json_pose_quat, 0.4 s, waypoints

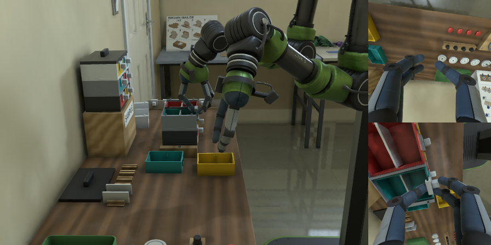R 479 -7 144, -3 -1 -100, -99 14 3, 13, tips 0 -11 143, 12 25 147, -12 12 146. L 412 424 216, 25 0 -97, -2 100 -1, 21, tips 0 20 145, 12 -19 147, -12 -19 147. Base. Camera 440 1188 542, 6 -94 -35, -100 -6 -3
{"right": {"position": [0.479, -0.007, 0.144], "rotation": [0.015, 0.657, -0.754, -0.009], "gripper": 0.013, "thumb": [0.000, -0.011, 0.143], "index": [0.012, 0.025, 0.147], "middle": [-0.012, 0.012, 0.146]}, "left": {"position": [0.412, 0.424, 0.216], "rotation": [0.125, -0.009, 0.992, -0.003], "gripper": 0.021, "thumb": [0.000, 0.020, 0.145], "index": [0.012, -0.019, 0.147], "middle": [-0.012, -0.019, 0.147]}, "base": [0.000, 0.000, 0.000]}

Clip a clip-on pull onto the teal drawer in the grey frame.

{"right": {"position": [0.481, -0.007, 0.132], "gripper": 0.001, "thumb": [0.000, -0.002, 0.140], "index": [0.012, 0.010, 0.142], "middle": [-0.012, 0.005, 0.143]}, "left": {"position": [0.411, 0.423, 0.216], "gripper": 0.022, "index": [0.012, -0.018, 0.146]}}
